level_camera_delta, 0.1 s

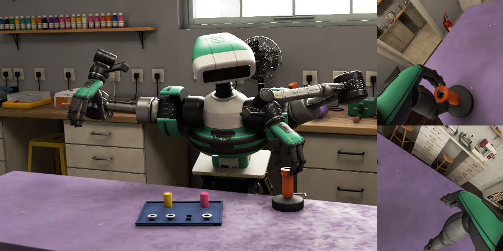R -335 341 1885, 0 100 0, -55 0 -84, 96, tips 15 -12 123, 21 106 124, 4 106 125, -13 107 122, -28 104 102. L 274 463 1642, -1 100 1, -67 -1 74, 32, tips 16 -24 124, 25 -69 126, 6 -72 126, -10 -40 58, -21 -40 52. Base. Camera 1401, -1 19 98, 100 3 0

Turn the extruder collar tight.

R500500500 L499499502499555501485t500484496i499510498m500510497r499499500l500500500 B500500500
